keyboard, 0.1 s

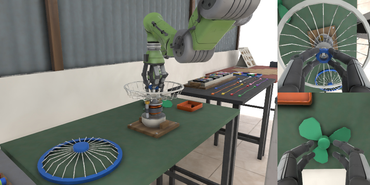R 93 306 1235, 0 100 0, -66 0 -75, 50, tips 19 -33 146, 18 33 146, -18 33 147, -18 -33 146. L 63 185 913, 0 100 0, 57 0 -82, 22, tips 19 19 146, 18 -19 147, -18 -19 146, -18 19 146. Base. Camera 1143, 0 23 97, 100 1 0

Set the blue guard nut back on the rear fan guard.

R> x1 L> f2 s1 x15
